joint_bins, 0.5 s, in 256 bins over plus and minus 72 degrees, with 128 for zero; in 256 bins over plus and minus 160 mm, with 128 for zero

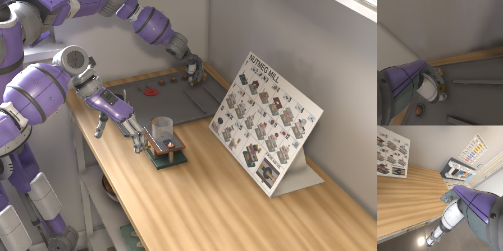R joints 89 50 -61 124 -122 95 -116, 457 -154 315, 0 0 -100, 100 0 0, 96, tips 15 -12 123, 21 106 124, 4 106 125, -13 107 122. L joints 69 79 -99 63 54 -41 97, 328 701 21, 0 0 -100, -17 -99 0, 20, tips 15 -29 124, 23 -64 125, 6 -65 125, -10 -40 60. Torso joints 517. Base. Camera 1050 -1220 1120, -31 79 -54, 93 36 0

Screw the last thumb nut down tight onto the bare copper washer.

128 128 128 128 128 128 128 255 128 128 128 128 128 128 128 128 128 128 128 128 130 130 129 131 128 126 127 13 128 128 128 128 128 128 128 128 128 128 127 125 128 128 128 128
